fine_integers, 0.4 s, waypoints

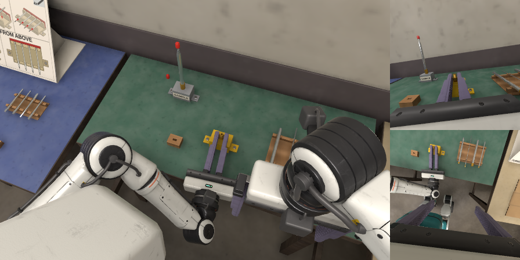R 313 -202 284, 0 0 -100, 0 -100 0, 128. L 553 -47 53, 100 6 2, 6 -100 0, 15. Camera 174 -123 797, 45 18 -87, 31 -95 -4
31297,-20170,28430,-31400,9,-14,12800,55337,-4658,5315,-21706,-616,-22113,1490

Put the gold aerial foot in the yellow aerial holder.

31297,-20171,28430,-31402,3,-19,12800,55312,-4575,5315,-21660,-709,-22067,3190
